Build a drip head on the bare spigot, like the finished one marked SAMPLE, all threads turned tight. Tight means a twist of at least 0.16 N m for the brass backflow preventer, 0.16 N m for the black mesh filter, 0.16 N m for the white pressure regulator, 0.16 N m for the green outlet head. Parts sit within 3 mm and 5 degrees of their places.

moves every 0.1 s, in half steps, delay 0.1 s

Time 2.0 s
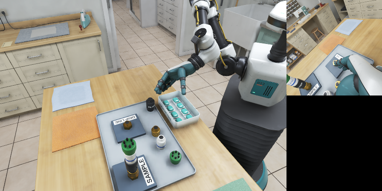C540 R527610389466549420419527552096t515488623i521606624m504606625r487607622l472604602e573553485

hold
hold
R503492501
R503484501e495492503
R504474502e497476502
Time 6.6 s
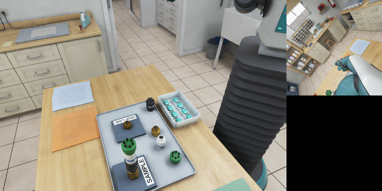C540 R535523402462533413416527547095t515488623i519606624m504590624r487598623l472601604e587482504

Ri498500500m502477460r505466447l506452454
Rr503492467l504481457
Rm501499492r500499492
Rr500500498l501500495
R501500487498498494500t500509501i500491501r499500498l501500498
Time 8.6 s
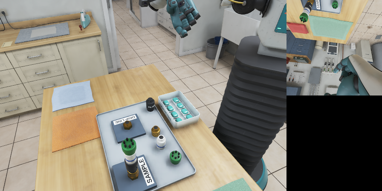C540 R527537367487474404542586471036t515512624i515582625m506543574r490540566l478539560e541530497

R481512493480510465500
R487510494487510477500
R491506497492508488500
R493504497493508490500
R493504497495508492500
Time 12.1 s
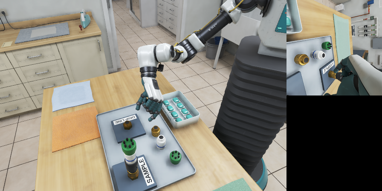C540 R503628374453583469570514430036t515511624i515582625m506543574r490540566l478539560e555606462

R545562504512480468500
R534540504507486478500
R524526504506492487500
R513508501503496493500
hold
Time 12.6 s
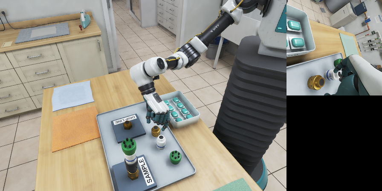C540 R514644375481595474582501443036t515511624i515582625m506543574r490540566l478539560e557607453

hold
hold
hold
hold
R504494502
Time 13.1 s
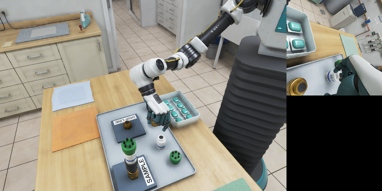C540 R514644375482595474583500444036t515511624i515582625m506543574r490540566l478539560e557607453

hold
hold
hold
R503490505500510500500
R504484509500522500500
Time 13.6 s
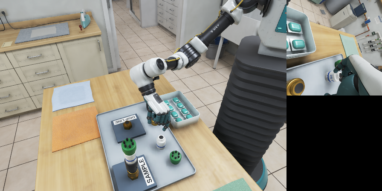C540 R514643376481595474582500442036t515511624i515582625m506543574r490540566l478539560e557607454

R504480517500542500500
R504482524500558500500
R504486528500570500500
R507490529500574500500
R506494527500574500500
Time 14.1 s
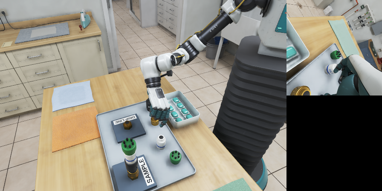C540 R514640382472595486546501411036t515511624i515582625m506543574r490540566l478539560e560610471

R504496528500574500500
R503500529499564498500
R503504529499552498500
R501506528500532500500
R503506522
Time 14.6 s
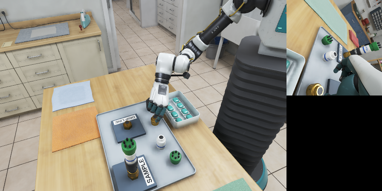C540 R514641389469595500500500400036t515511624i515582625m506543574r490540566l478539560e566614478

R502504513
hold
hold
hold
hold
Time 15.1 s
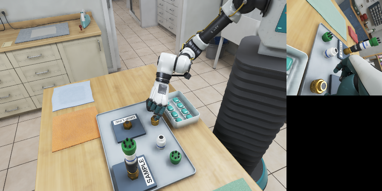C540 R514642391469595501497500400036t515511624i515582625m506543574r490540566l478539560e567614481

hold
R501498497
hold
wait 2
R503506501
R501518504
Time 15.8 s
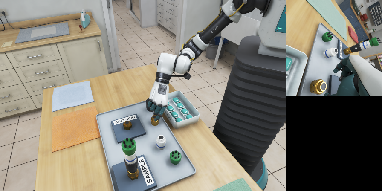C540 R514642391469595501498500400036t515511624i515582625m506543574r490540566l478539560e567614481

R499534510
R497540514
R498540511
R499536506
R500526500
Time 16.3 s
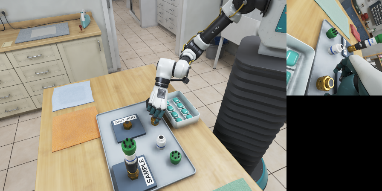C540 R513650393469595501498500400036t515511624i515582625m506543574r490540566l478539560e569615483

R502514499
R502504499
hold
hold
hold
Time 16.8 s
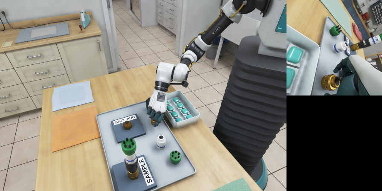C540 R513654393469595501498500400036t515511624i515582625m506543574r490540566l478539560e571617482

Rt500506500i501495500
hold
Ri500495500
Rt500504500i500495500
Rt500503500
Rt500503500i500495500
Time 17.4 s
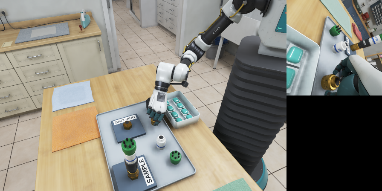C540 R513654393469595501498500400026t515518624i515575625m506543574r490540566l478539560e571617482

Rt500503500i500496500
Rt500503500i500496500
Rt500504500i499500500
Ri500496499
Rt500509498i501490498m500500497r500500498l501500498
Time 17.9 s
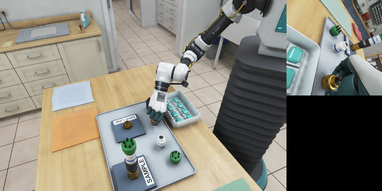C540 R513654393469595501498500400022t516521624i515572625m506543574r490540566l478539560e571617482

Rt500515497i502483496r500500497
R502490499500498500500t501515497i502483496m500500497l501501497
R502474499500492500500t501517497i502482496m500500497r500500497
R493452497500480500500t501517496i502483496m500500497r500500497l501500497
R478432493500462500500m500500497r500500497l500500498
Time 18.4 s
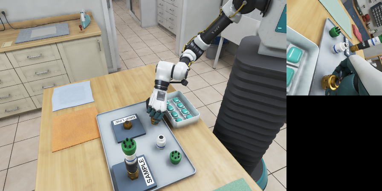C540 R513651393469595500501500400020t515522624i515570625m506543570r490540563l479540557e570616483

R459426489500450500500m500500497r500500497l500500498
R444436484500444500500m500500497r500501497l500500498
R435452481500446500500
R429466479500446500500m500500497r500501498l500501498
R431478478500452500500
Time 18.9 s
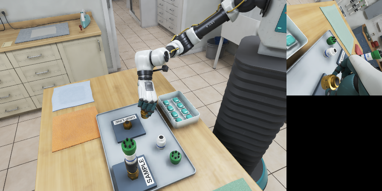C540 R499637389472595486545500411020t515522624i515570625m506543565r490541558l479540553e552601474

R431486476500458500500
R437494477500470500500m500501499r500501499l500501499
R447500482500484500500
R461504487
R480508494m500501500r499501499l500501499
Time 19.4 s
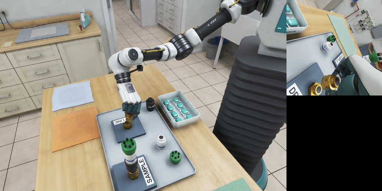C540 R484637384477595480564499423020t515522624i515570625m506544563r490542557l478541552e546593449

R492508498
hold
hold
R506494501501500502500
hold
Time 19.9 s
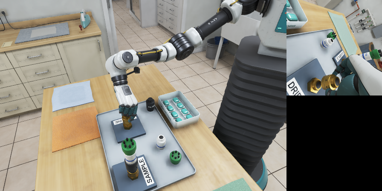C540 R482639383476595480564500423021t515522624i515570625m506545563r490542556l478542551e546591447

hold
R503496501
hold
R504496502
R503500505
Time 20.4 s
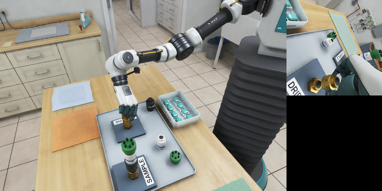C540 R482639383476595481564500423021t515522624i515570625m506545563r490542556l478542551e546591446

R501504509
R501506509
R501504509
R502504511
R502504511
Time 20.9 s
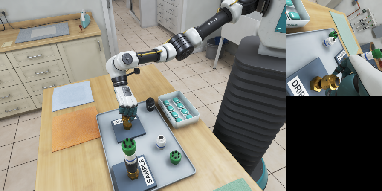C540 R482641385476595481564500423021t515522624i515570625m506545563r489542556l478542551e546592447

R502506511
R503506505
R504508502
R504508499
R504508502
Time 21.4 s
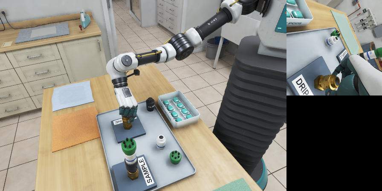C540 R482644386476595481564500423021t515522624i515570625m506545563r490542556l478542551e546592447

R504506502
R504506502t500517496r500501500
R503508501
R503494501
hold
